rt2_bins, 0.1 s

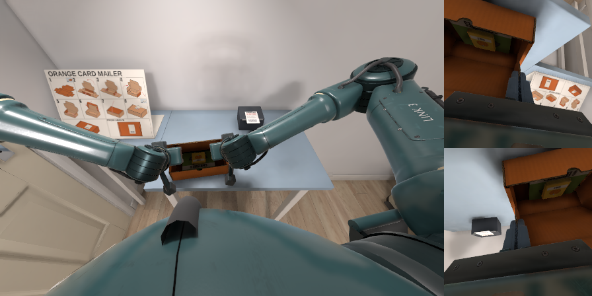R 448 -95 121, 71 -1 -71, -1 100 -3, 2. L 453 101 119, 70 1 -72, 1 100 2, 2. Base. Head -11 49. Camera 106 -15 515, 65 -13 -75, -20 -98 0

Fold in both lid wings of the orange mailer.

0 128 128 128 128 128 128 248 128 128 128 128 128 128 248 128 128 128 128 128
